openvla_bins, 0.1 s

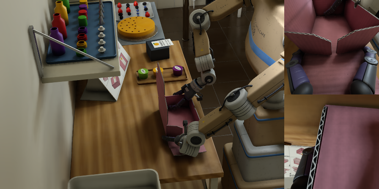R 137 53 1987, -72 59 37, 8 60 -80, 4, tips 0 -13 146, 0 8 144. L 177 181 1814, -3 -9 100, 100 -9 2, 126, tips 0 90 136, 0 -82 140. Base. Camera 1237, -6 -81 -59

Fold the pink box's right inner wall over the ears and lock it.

128 128 128 127 129 124 1 128 128 128 128 128 128 128 128 128 127 128 127 255 128 128 128 128 128 128 128 128 128
